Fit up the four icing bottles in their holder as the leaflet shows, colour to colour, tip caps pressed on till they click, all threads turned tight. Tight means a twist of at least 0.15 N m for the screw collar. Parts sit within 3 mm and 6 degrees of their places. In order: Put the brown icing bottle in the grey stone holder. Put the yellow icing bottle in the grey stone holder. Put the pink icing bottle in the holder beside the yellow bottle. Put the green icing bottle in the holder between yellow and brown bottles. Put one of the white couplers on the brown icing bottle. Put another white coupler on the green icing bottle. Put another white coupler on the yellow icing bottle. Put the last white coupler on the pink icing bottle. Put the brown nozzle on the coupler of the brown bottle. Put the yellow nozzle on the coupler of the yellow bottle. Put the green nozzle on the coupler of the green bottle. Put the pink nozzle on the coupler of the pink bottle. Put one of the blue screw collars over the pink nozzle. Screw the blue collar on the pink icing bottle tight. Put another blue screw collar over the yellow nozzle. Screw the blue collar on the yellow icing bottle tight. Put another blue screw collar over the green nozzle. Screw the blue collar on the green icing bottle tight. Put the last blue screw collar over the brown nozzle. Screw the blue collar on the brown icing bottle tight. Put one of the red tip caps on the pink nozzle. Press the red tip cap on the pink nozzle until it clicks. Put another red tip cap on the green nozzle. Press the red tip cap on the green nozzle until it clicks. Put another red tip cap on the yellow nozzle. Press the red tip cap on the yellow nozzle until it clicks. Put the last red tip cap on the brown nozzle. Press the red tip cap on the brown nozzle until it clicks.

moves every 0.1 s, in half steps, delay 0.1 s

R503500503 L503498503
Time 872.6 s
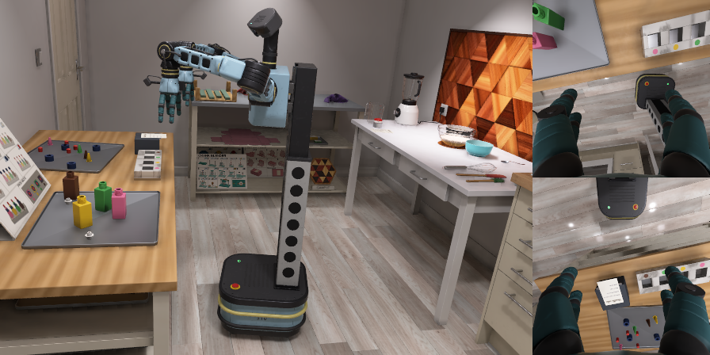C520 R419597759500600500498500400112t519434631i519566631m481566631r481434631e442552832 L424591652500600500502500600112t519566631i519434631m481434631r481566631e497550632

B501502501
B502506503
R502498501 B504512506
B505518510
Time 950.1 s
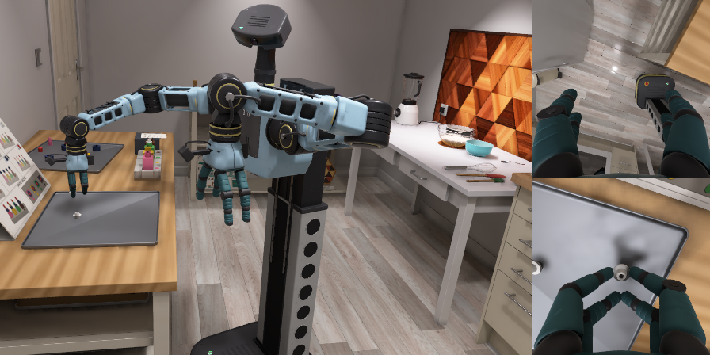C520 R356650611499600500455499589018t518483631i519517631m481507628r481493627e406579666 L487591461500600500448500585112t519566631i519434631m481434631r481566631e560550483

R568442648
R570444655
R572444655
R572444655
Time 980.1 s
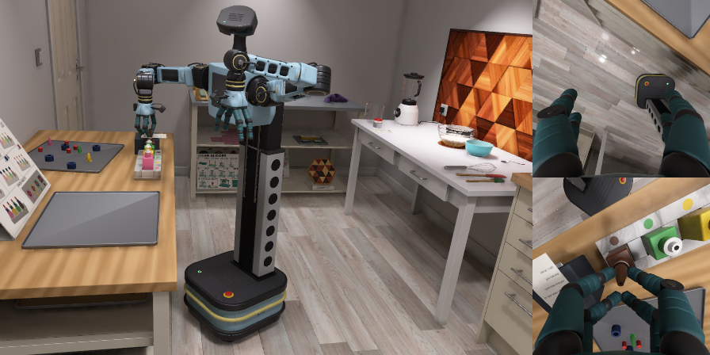C520 R381630735500600500477500403013t518485630i519514630m481507627r481493627e371578810 L482591610500600500434500575112t519566631i519434631m481434631r481566631e550550644

hold
hold
Rt500504499i500494499m500499500r500501500
R500498500t500499500i500499500m500499500r500499500
Rt500498500i500502500m500502500r500498500
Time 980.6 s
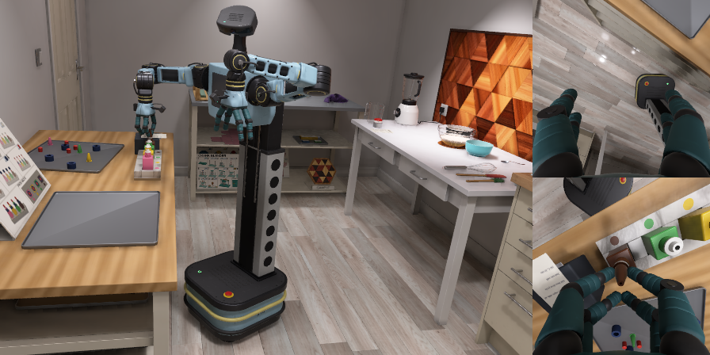C520 R381630735500600500477500403013t518485630i519515630m481507627r481493627e371578811 L482591610500600500434500575112t519566631i519434631m481434631r481566631e550550644

R499496502t500496500i500504499m500504500r500496500
R501490503t500489500i500511500m500514502r500487502
R499476502t500480500i500520500m500524503r500476503
R494448500499504502500t500484501i500517501m500523503r500477503
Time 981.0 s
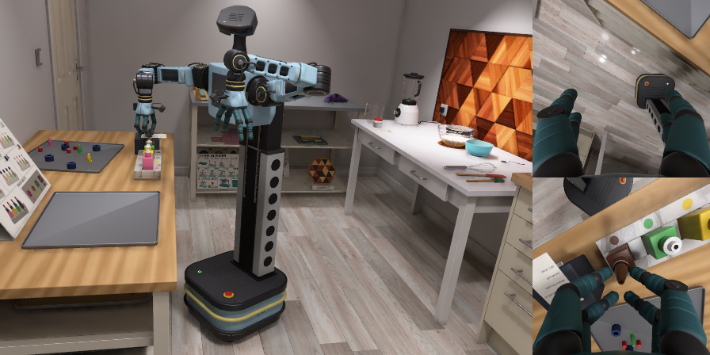C520 R381630735500600500477500403027t518478631i519521630m481514628r481486628e371577811 L482591610500600500434500575112t519566631i519434631m481434631r481566631e550550644

R478426497499512502500m500517502r500483502
R437442486500540500500t500497500m500510501r500491501
R393478474500570500500r500495500e490490472
R364524465500598500500e488500465
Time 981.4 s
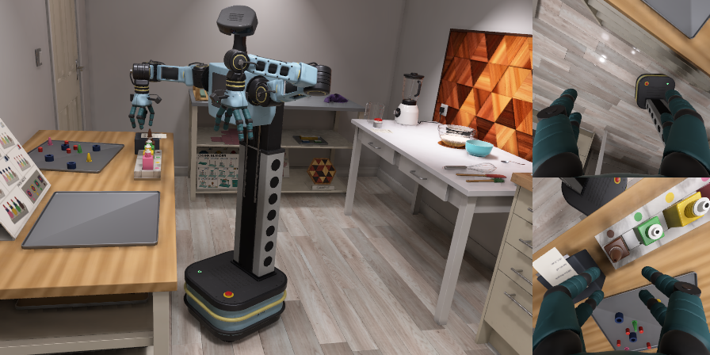C520 R375620733500600500465500406054t518465631i519535631m481534631r481466631e370575810 L482591611500600500434500575112t519566631i519434631m481434631r481566631e550550644

R352554463499612502500i500501500
R354572464499618502500r500499500
R359576467499616504500
R369574470499608504500
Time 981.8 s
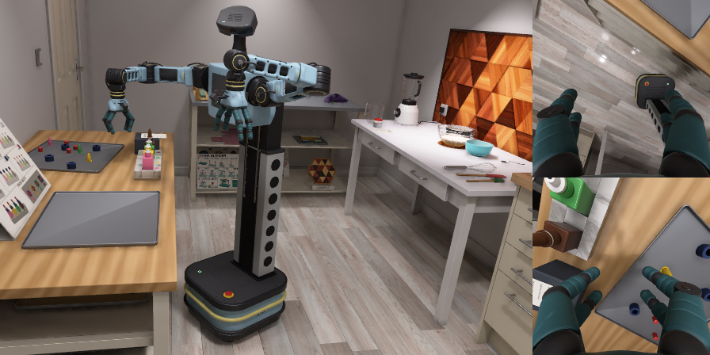C520 R352628727502600501417502444055t518464631i519536631m481536631r481464631e368576803 L482591610500600500434500575112t519566631i519434631m481434631r481566631e550550644

R380570474499594504500
R399562476499574504500
R416556481500556506500
R439548487500538506500
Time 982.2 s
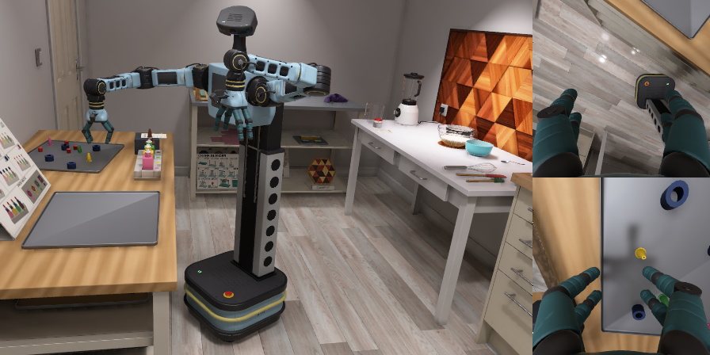C520 R333639722502600500400502492055t518464631i519536631m481536631r481464631e367581792 L482591610500600500434500575112t519566631i519434631m481434631r481566631e550550644

R458540493499524504500
R478528497499512504500
R490516499
hold
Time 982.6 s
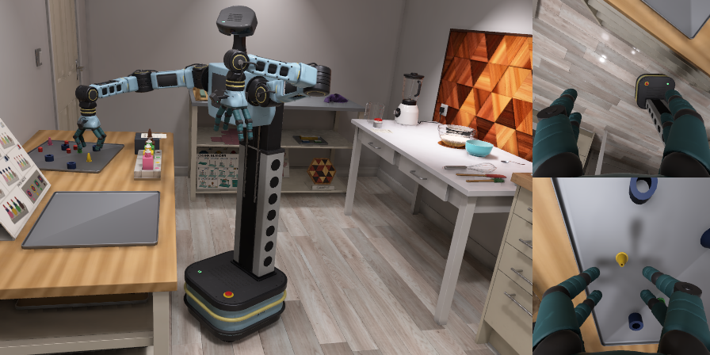C520 R326645721501600500400501506055t518464631i519536631m481536631r481464631e367583785 L482591610500600500434500576112t519566631i519434631m481434631r481566631e550550644

hold
hold
R502520501t500506500i500494500m500494500r500506500
R500540500t500512500i500488500m500488500r500512500
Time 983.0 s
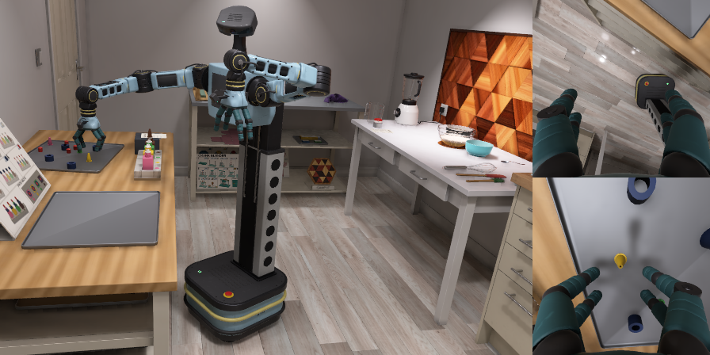C520 R325646720500600500400500506055t518464631i519536631m481536631r481464631e367584785 L482591610500600500434500575112t519566631i519434631m481434631r481566631e550550644

R500554500t500512500i500488500m500488500r500512500
R499552502t500512500i500488500m500488500r500512500
R501540503t500512500i500488500m500487500r500512500
R501526503t500511500i500488500m500488500r500512500e502502494
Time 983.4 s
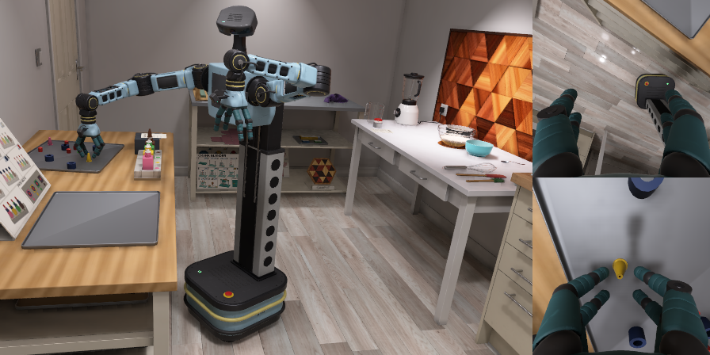C520 R325654720500600500400500506028t518478631i519523631m481523631r481477631e368587783 L482591610500600500434500575112t519566631i519434631m481434631r481566631e550550644

R502514501t500503499i500495499m500494498r500505499e501500492
Rt500503500i500496500m500495500r500504500
Rt500502499i500496499m500496499r500503499
Rt500507498i500491497m500492497r500507497
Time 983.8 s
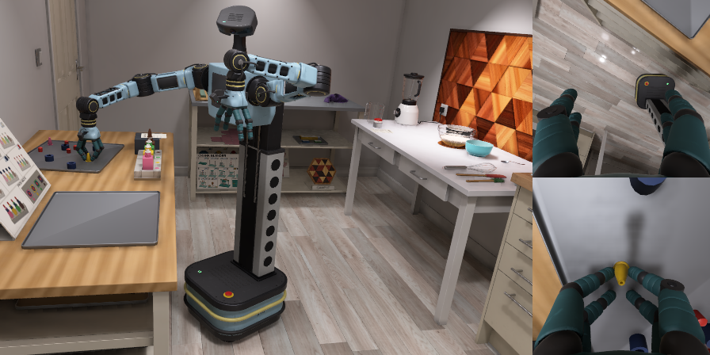C520 R325657720500600500400500506015t518485631i519516631m481514631r481485631e368587782 L482591610500600500434500575112t519566631i519434631m481434631r481566631e550550644

Rt500509497i500487495m500488495r500511496
R503496503i500487495r500510496
R515474500i500487495
R533448494
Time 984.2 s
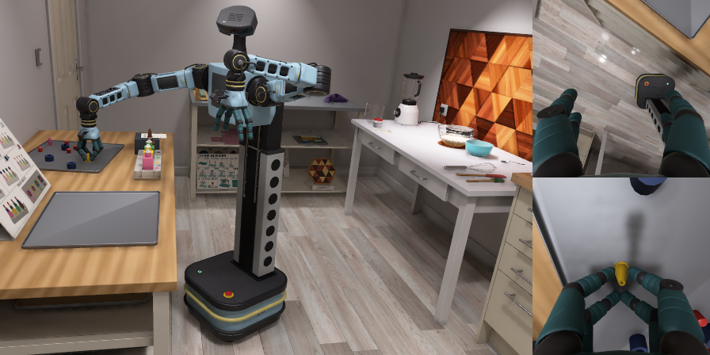C520 R325657720500600500400500506013t518486631i519515631m481505628r481493628e368587783 L482591610500600500434500575112t519566631i519434631m481434631r481566631e550550644

R566428485
R598418477
R626416469
R641414466e496470511
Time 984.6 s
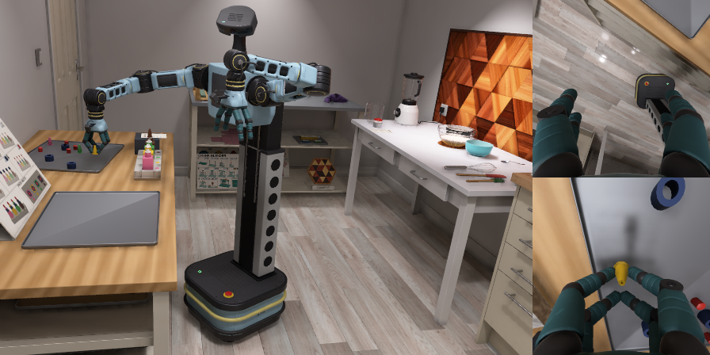C520 R336646717499600500400499506012t518486631i519515631m481505628r481493628e367584787 L482591611500600500434500575112t519566631i519434631m481434631r481566631e550550644

R648414466
R650416464
R650424466
R648434466
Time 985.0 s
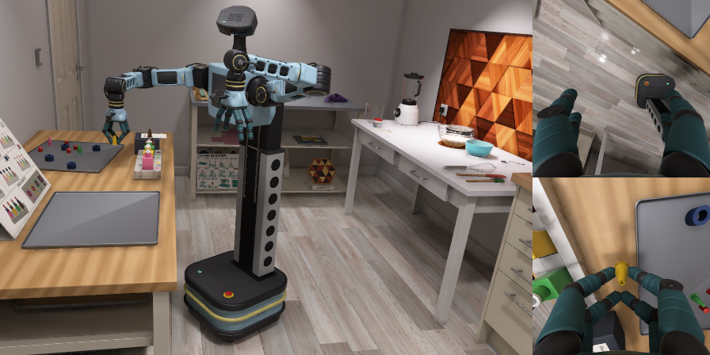C520 R360632711498600500400498506012t518486631i519515631m481505628r481493628e366579788 L482591610500600500434500575112t519566631i519434631m481434631r481566631e550550644

R638450469
R627468472
R607484476
R588496480
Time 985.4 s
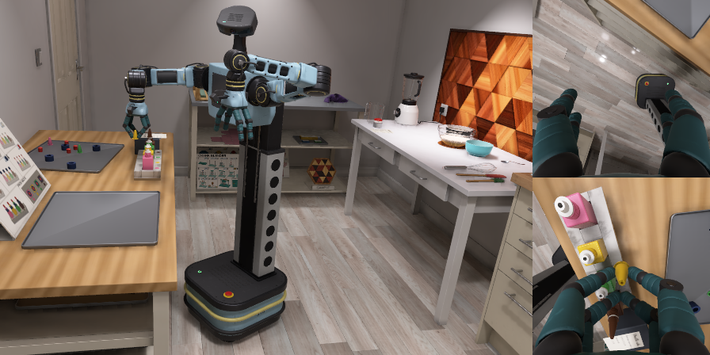C520 R382624705499600500400499506012t518486631i519515631m481505628r481493628e366578781 L482591610500600500434500575112t519566631i519434631m481434631r481566631e550550644

R563506487e504498468
R542512493e503500478
R522510497
R510506501
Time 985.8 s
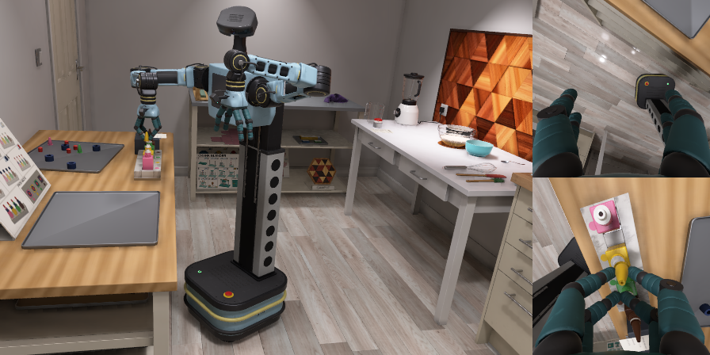C520 R392625703499600500400499506012t518486631i519515631m481505628r481493628e367578775 L482591610500600500434500575112t519566631i519434631m481434631r481566631e550550644

hold
hold
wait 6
R501504503
R501510503
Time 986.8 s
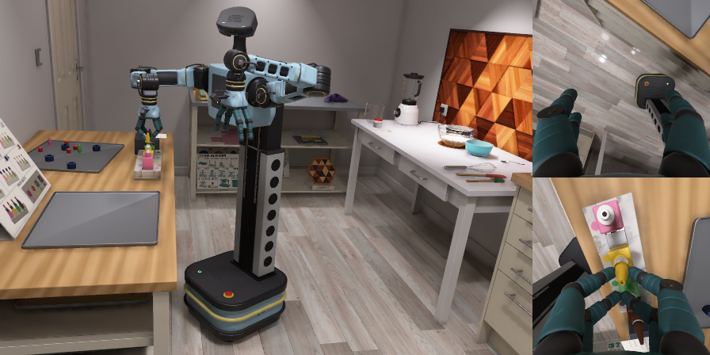C520 R393626703500600500400500506012t518486631i519515631m481505628r481493628e367578774 L482591610500600500434500575112t519566631i519434631m481434631r481566631e550551644

R501516503
R501518503
R501518503
R501516504
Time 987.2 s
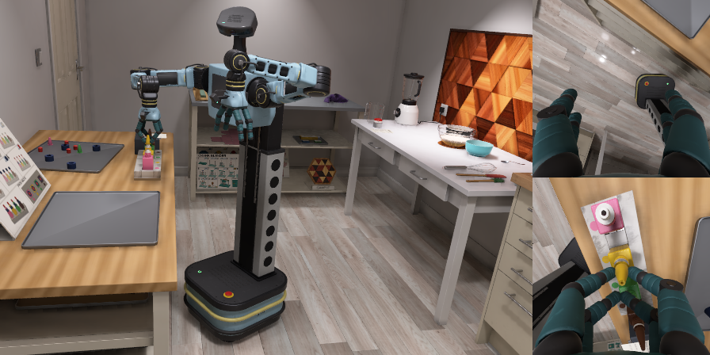C520 R393628702500600500400500506012t518486631i519515631m481505628r481493628e367579774 L482591610500600500434500575112t519566631i519434631m481434631r481566631e550551644

R501512504
R499510504
hold
hold
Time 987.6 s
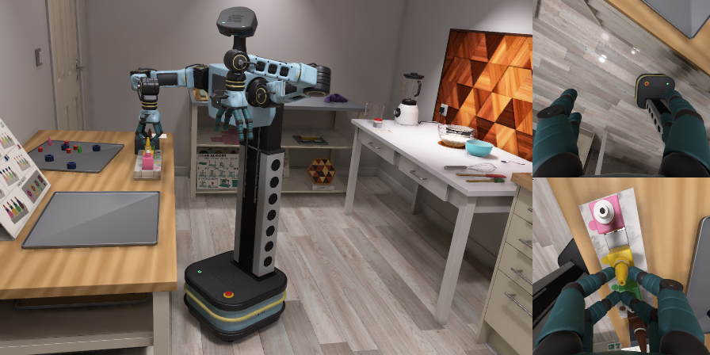C520 R393630703500600500400500506012t518486631i519515631m481505628r481493628e367580774 L482591610500600500434500575112t519566631i519434631m481434631r481566631e550551644

hold
R501498503t500506498i500490496m500497499r500503499
Rt500502500i500496499m500499500r500501500
Rt500499500i500501500m500501500r500499500
R499496502t500497500i500503500m500503500r500497500
R499490502t500495500i500505500m500505500r500495500
R499478504t500482500i500517500m500520502r500481502
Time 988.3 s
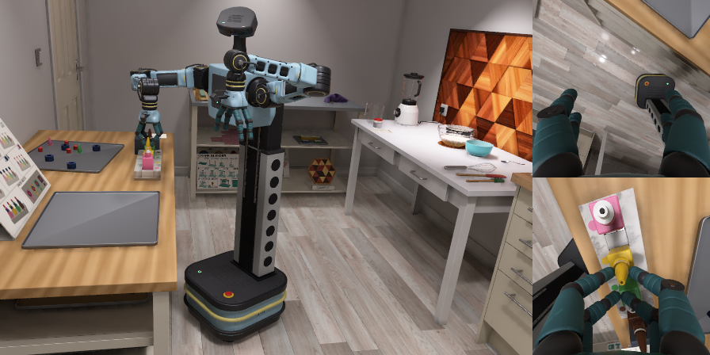C520 R393630702500600500400500506017t518484631i519517631m481507628r481491628e367580774 L482591610500600500434500575112t519566631i519434631m481434631r481566631e549551644

R496452507500502500500t500480500i500519500m500526503r500476503
R484430512500506500500i500515500m500523502r500479502
R447434529498518499500t500493500m500515501r500486501
R409458548501530498500
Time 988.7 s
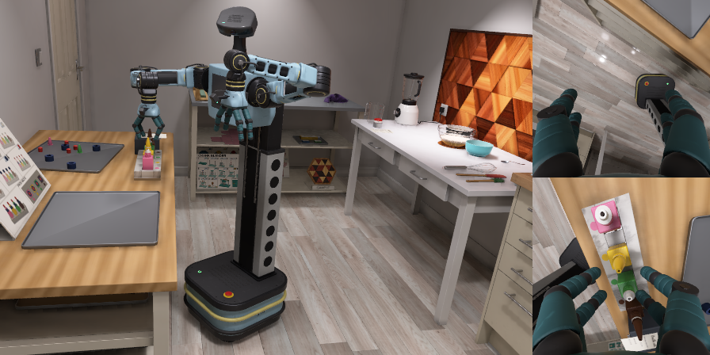C520 R392622703499600500400499508053t518465631i519534631m481531631r481469631e367578775 L482591610500600500434500575112t519566631i519434631m481434631r481566631e550551644

R377490563501544498500
R363516572500552500500m500502500e498498585
R361536573500560500500
R363544572501564503500
